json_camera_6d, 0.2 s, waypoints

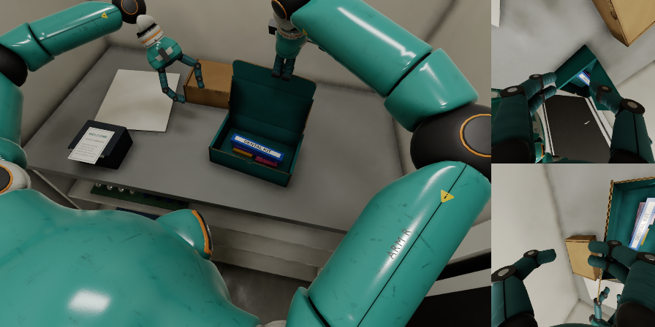R 106 -254 604, 14 -2 99, -33 94 6, 43, tips 0 -32 130, 12 28 129, -12 28 129. L -158 -209 723, 46 65 60, 82 -57 -1, 50, tips 0 34 146, 12 -33 147, -12 -33 147. Base. Camera 667, 7 -55 -83
{"right": {"position": [0.106, -0.254, 0.604], "rotation": [0.934, 0.334, -0.125, -0.329, 0.942, 0.060], "gripper": 0.043, "thumb": [0.000, -0.032, 0.130], "index": [0.012, 0.028, 0.129], "middle": [-0.012, 0.028, 0.129]}, "left": {"position": [-0.158, -0.209, 0.723], "rotation": [-0.337, -0.497, 0.800, 0.819, -0.573, -0.010], "gripper": 0.050, "thumb": [0.000, 0.034, 0.146], "index": [0.012, -0.033, 0.147], "middle": [-0.012, -0.033, 0.147]}, "base": [0.000, 0.000, 0.000]}

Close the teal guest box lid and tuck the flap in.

{"right": {"position": [0.093, -0.216, 0.626], "rotation": [0.933, 0.335, -0.130, -0.332, 0.942, 0.044], "gripper": 0.051, "thumb": [0.000, -0.032, 0.130], "index": [0.012, 0.037, 0.134], "middle": [-0.012, 0.036, 0.133]}, "left": {"position": [-0.158, -0.210, 0.724], "rotation": [-0.343, -0.491, 0.801, 0.815, -0.579, -0.007], "gripper": 0.050, "thumb": [0.000, 0.034, 0.146], "index": [0.012, -0.033, 0.147], "middle": [-0.012, -0.033, 0.147]}, "base": [0.000, 0.001, 0.000]}
